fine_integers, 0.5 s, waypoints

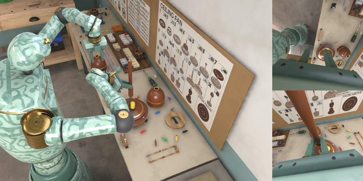R 516 2 259, 82 6 -58, 8 -100 0, 18. L 402 176 342, -1 2 -100, 100 -3 -1, 42. Base. Camera 211 -859 1103, 27 67 -70, 93 -38 -1
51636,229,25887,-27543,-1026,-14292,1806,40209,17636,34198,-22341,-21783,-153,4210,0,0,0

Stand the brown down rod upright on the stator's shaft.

51601,276,24564,-27518,-1051,-14401,45,40195,17632,34206,-22341,-21781,-157,4210,4,2,1
